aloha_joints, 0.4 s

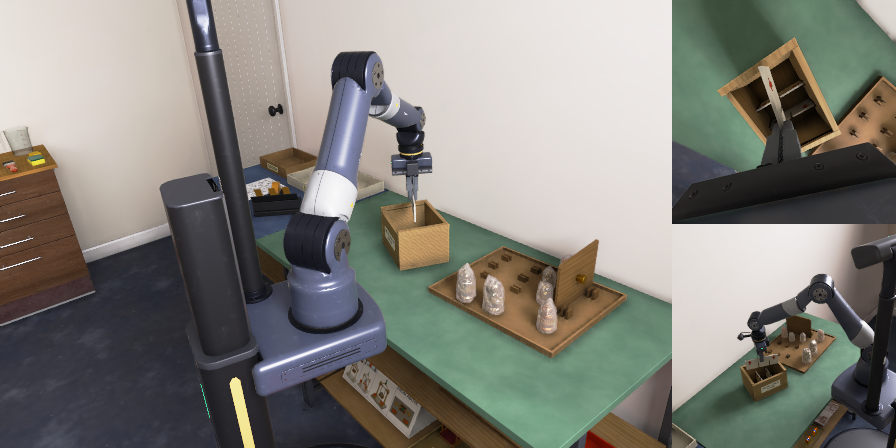R joints -38 44 72 0 64 -25, 474 318 189, 1 0 -100, 89 -45 1, 3. Torso joints 562. Base. Camera -238 -882 782, 33 84 -43, 91 -40 -9
[-0.657, 0.762, 1.257, -0.005, 1.117, -0.439, 0.02, 0.562, 0.000, 0.000, 0.000]

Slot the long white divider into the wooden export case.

[-0.657, 0.784, 1.275, -0.006, 1.077, -0.440, 0.00, 0.562, 0.000, 0.000, 0.000]
